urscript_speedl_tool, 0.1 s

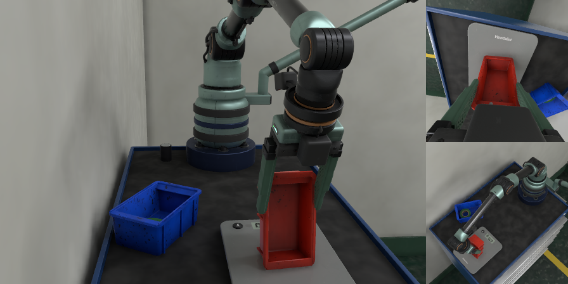R 113 267 561, -6 95 31, -98 0 -18, 69. Camera 381, 0 30 95, 100 -1 0

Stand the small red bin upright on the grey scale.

speedl(in_tool([-0.002, 0.007, -0.005, 0.02, 0.03, 0.03]), a=5)
rq_move(0)
